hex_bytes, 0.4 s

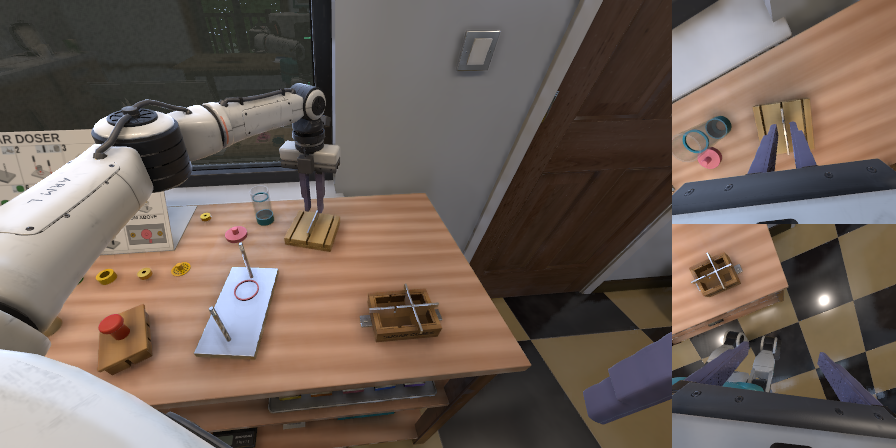R 292 265 40, 0 100 0, 91 0 -41, 128. L -57 417 550, 1 100 0, 98 0 -22, 23. Base. Head 24 41. Camera 497, 0 66 76, 100 0 0

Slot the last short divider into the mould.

800800800800800800000803802820800800800D27800800800800800
